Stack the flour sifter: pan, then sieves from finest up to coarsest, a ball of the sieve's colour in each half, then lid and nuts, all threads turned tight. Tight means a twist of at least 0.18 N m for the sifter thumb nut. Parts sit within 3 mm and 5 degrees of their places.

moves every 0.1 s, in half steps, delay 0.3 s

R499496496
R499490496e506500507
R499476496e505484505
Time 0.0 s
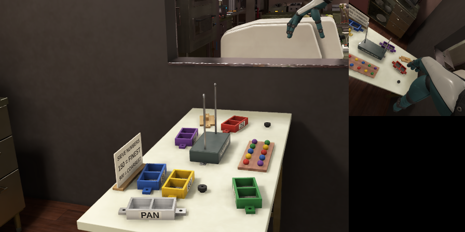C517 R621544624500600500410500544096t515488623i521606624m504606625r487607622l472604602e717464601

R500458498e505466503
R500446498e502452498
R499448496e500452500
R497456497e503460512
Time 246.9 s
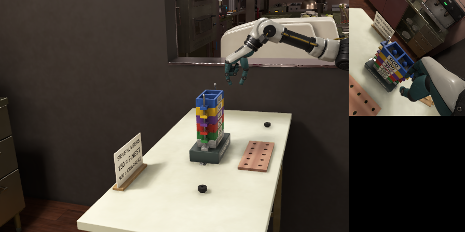C517 R555584616499600500400499504014t515526624i515567625m506544574r490540566l479539560e653559595

B499477505
B499472506
B500467506
B500464507
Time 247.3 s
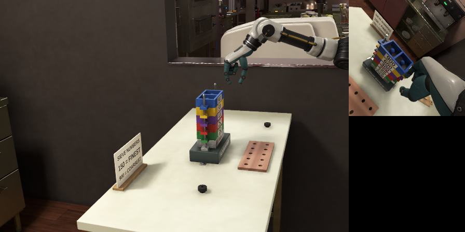C517 R554584622499600500400499503014t515526624i515567625m506544574r490540566l479539560e653559602

B499460508
B499458508
B499455509
B499453509
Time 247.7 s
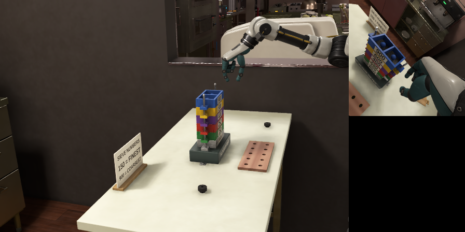C517 R553584634499600500400499501014t515526624i515567625m506544574r490540566l479539560e652559617

B499452510
B500451510
B500451509
B499451509
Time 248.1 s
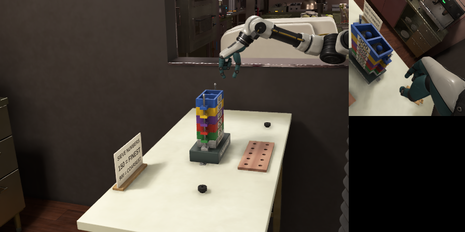C517 R552584651499600500400499498014t515526624i515567625m506544574r490540566l479539560e651559637

B499452510
B499455509
B500457508
B500459508
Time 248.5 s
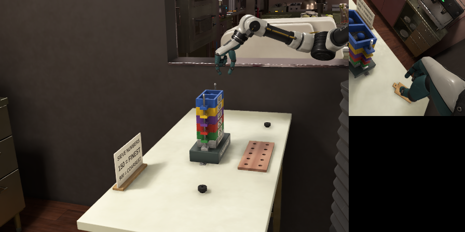C517 R549584669499600500400499495014t515526624i515567625m506544574r490540566l479539560e649559658

B499462508
B499467507
B499471506
B500476504
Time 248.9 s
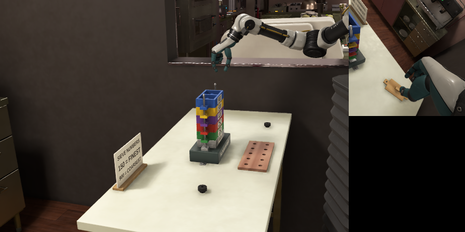C517 R547584684499600500400499493014t515526624i515567625m506544574r490540566l479539560e646559675

B500480504
B500485503
B500491502
hold
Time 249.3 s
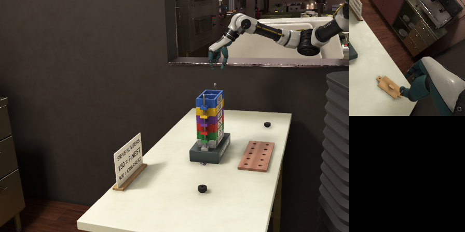C517 R545584695499600500400499491014t515526624i515567625m506544574r490540566l479539560e645559686

hold
hold
hold
hold
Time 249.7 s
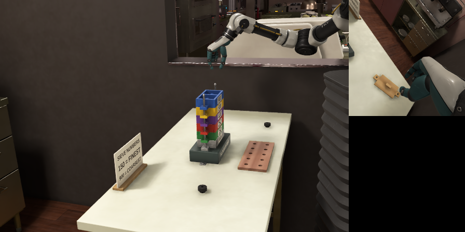C517 R544584697499600500400499491014t515526624i515567625m506544574r490540566l479539560e644559688

hold
hold
hold
hold
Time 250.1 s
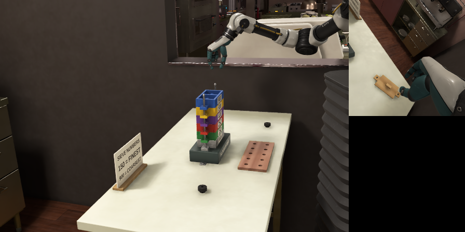C517 R544584697499600500400499491014t515526624i515567625m506544574r490540566l479539560e644559688

R496518499500502500500
R491544504
R485572507500506500500
R480588511500508500500
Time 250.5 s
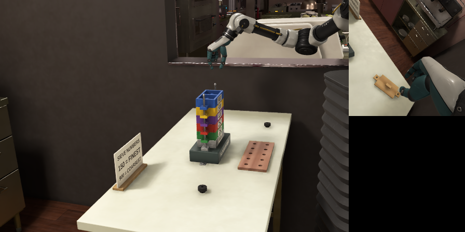C517 R544584697499600500400499491014t515526624i515567625m506544574r490540566l479539560e644560688

R477598509500510500500
R477598507502510500500
R477600507502510500500
R477600507502510500500
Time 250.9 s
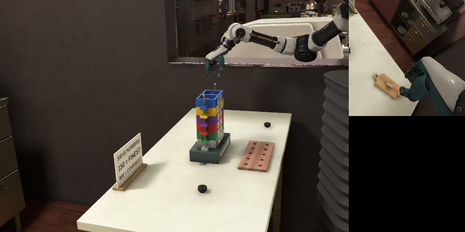C517 R541600699500600499400500495014t515526624i515567625m506544574r490540566l479539560e640569680

R477598507502508500500
R479592507502508502500
R485572505
R492550502
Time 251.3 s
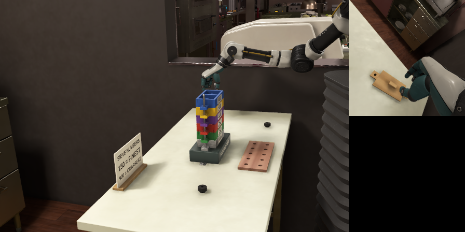C517 R535623701501600500400501502014t515526624i515567625m506544574r490540566l479539560e632576669

R498522500
hold
R502496498500502500500
R502496498
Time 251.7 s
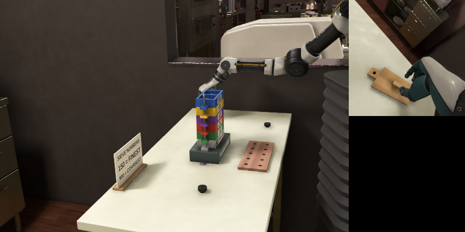C517 R532635702500600500400500504014t515526624i515567625m506544574r490540566l479539560e626577664

R502496498500500500500
hold
hold
Rt500499501i500502501
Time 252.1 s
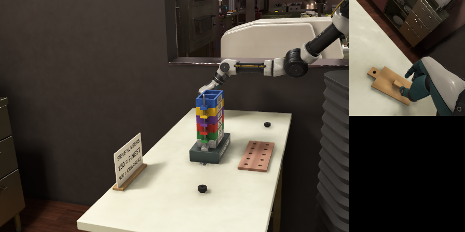C517 R532635702500600500400500505014t515526624i515567625m506544574r490540566l479539560e626577664

Rt500491502i500511502m500501511
Rt500477502i504524502m499510532
Rt500468499i507532499m498539547
Rt501470497i507526497m500559538
Ri506515497m501547518
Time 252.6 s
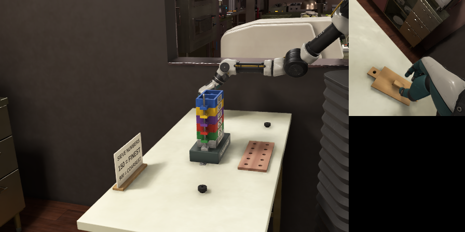C517 R532635702500600500400500505029t514517626i515579628m506544588r490540566l479539560e626577664

Rm502529502
Rm501511499
hold
hold
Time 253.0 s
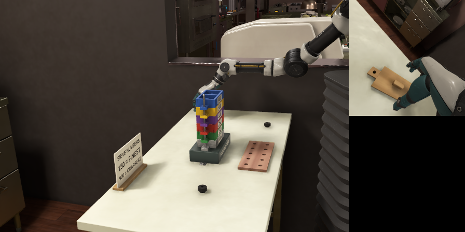C517 R532635702500600500400500505096t515488623i523604625m506601625r490540566l479539560e626577664

R502504498t500515501i500489500m500488500
R502514498t500517501i500488500m500487500
R502522498i500489500m500487500
R504522499t499512500i500489500m500488500
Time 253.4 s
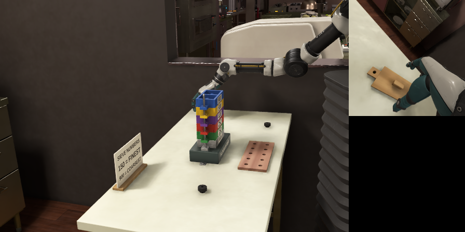C517 R532636703500600500400500505096t516491624i524602625m506604625r490540566l479539560e626577664

R504520499t499515500i500487500m500488500
R504518499t500515500i500488500m500488500
R502518498t500512500i500489500m500488500
R502518498t500509500i500488500m500488500
